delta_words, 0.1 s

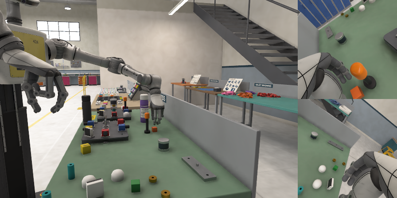R -267 90 483, 1 100 0, 100 -1 8, 28, tips 15 29 134, 25 73 136, 7 72 135, -11 43 71. L 30 281 1056, -8 98 16, -30 -18 94, 46, tips 13 -19 134, 26 -81 135, 7 -82 135, -11 -44 71. Base. Camera 349, 0 15 99, 100 1 0

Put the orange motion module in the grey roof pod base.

R right 0 open 1t500499500i499501500m500501500r500500500 L left 1 down 4 tipaway 0 open 1t500501500i500500500m500500500r500500500 B500500500
